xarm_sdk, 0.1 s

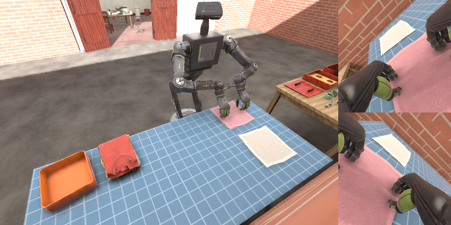R 476 -57 812, 0 0 -100, 100 2 0, 26, tips 15 26 124, 21 67 125, 4 67 125, -13 68 122, -27 70 110. L 475 108 815, -1 1 -100, -100 -2 1, 27, tips 15 -26 125, 21 -68 125, 4 -68 126, -13 -68 122, -27 -69 109. Base. Camera 1078 -784 1607, -67 31 -68, 42 91 0
right.set_servo_cartesian([475.6, -57.0, 812.0, -180.0, 0.1, 91.1])
right.set_gripper_position(229)
right.move_thumb(14.9, 26.3, 124.5)
right.move_index(21.0, 66.8, 125.3)
right.move_middle(4.0, 67.4, 124.8)
right.move_ring(-12.5, 67.6, 121.8)
right.move_little(-27.2, 69.9, 109.6)
left.set_servo_cartesian([474.5, 108.1, 814.9, 179.6, 0.5, -88.9])
left.set_gripper_position(236)
left.move_thumb(15.4, -26.0, 124.7)
left.move_index(21.2, -67.6, 125.4)
left.move_middle(4.1, -67.8, 125.6)
left.move_ring(-12.7, -67.6, 121.9)
left.move_little(-27.5, -69.3, 109.4)
base.move(0.0, 0.0, 0.0)

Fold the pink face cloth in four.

right.set_servo_cartesian([487.9, -57.2, 808.6, -180.1, 0.1, 91.0])
right.set_gripper_position(231)
right.move_thumb(14.9, 26.0, 124.0)
right.move_index(21.0, 67.0, 125.3)
right.move_middle(4.0, 67.3, 124.8)
right.move_ring(-12.5, 67.2, 121.8)
right.move_little(-27.1, 70.1, 109.6)
left.set_servo_cartesian([487.1, 108.3, 812.0, 179.7, 0.5, -88.8])
left.set_gripper_position(233)
left.move_thumb(15.4, -26.7, 124.4)
left.move_index(21.1, -67.8, 125.8)
left.move_middle(4.2, -67.2, 125.6)
left.move_ring(-12.5, -66.8, 121.8)
left.move_little(-27.5, -69.5, 109.5)
